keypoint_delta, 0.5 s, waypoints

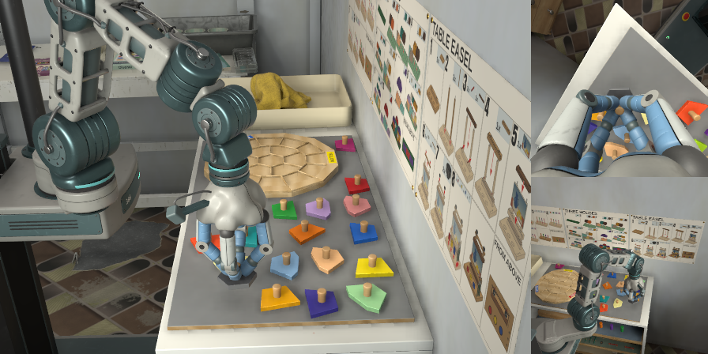R -66 578 808, 1 100 0, 13 0 99, 8, tips 0 -13 156, 13 0 156, 0 13 156, -13 0 156. Base. Camera 655, -2 46 89, 100 3 0

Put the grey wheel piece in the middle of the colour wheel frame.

R523485692500499502492500486t500511494i481500489m500482489r519500489 B500500500
